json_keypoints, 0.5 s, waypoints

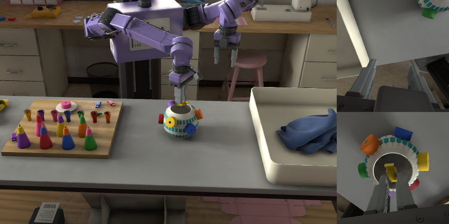R 597 0 157, -1 1 -100, 62 -78 -1, 16. L 527 208 256, 0 0 -100, -66 -75 0, 58. Base. Camera 1866 -440 940, -81 25 -53, 29 96 0
{"right": {"points": [598.0, -1.0, 276.8, 585.7, 13.9, 157.0, 608.2, -14.6, 156.6]}, "left": {"points": [526.8, 208.5, 376.5, 501.0, 178.8, 256.6, 552.7, 237.2, 256.4]}, "base": [0.0, 0.0, 0.000]}

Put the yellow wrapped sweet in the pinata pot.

{"right": {"points": [598.3, -0.7, 216.7, 588.2, 12.4, 96.7, 608.3, -13.0, 96.6]}, "left": {"points": [527.1, 208.8, 376.1, 501.2, 179.1, 256.2, 552.9, 237.5, 256.0]}}
